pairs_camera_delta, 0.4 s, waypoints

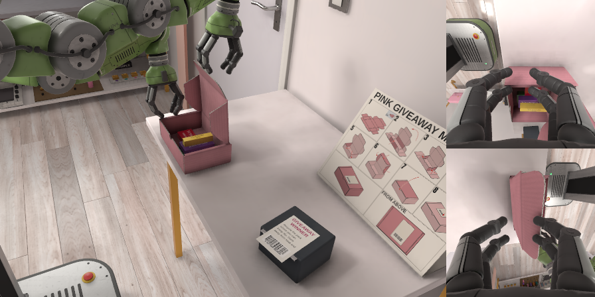R -17 -228 1075, -18 85 50, -89 8 -46, 43, tips 19 -29 147, 18 29 147, -18 29 147, -18 -29 147. L -179 -118 1231, 11 93 36, 91 -24 34, 28, tips 18 22 147, 18 -22 147, -18 -23 146, -18 22 147. Base. Camera 1434, 2 -82 -58

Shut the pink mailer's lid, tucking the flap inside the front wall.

R: position x=-3 y=+6 z=+3 rotation rx=+0.1 ry=+0.1 rz=-0.1 grip=+1 index index_x=+0 index_y=+0 index_z=+0 middle middle_x=+0 middle_y=+1 middle_z=+1 ring ring_x=+0 ring_y=+0 ring_z=+0 | L: position x=-3 y=+12 z=+6 rotation rx=+0.5 ry=-1.0 rz=+0.4 grip=+1 thumb thumb_x=+0 thumb_y=+0 thumb_z=+0 index index_x=+0 index_y=+0 index_z=+0 middle middle_x=+0 middle_y=-7 middle_z=+4 ring ring_x=+0 ring_y=+12 ring_z=+3 | base forward=-1 left=+0 turn_left=+0.0
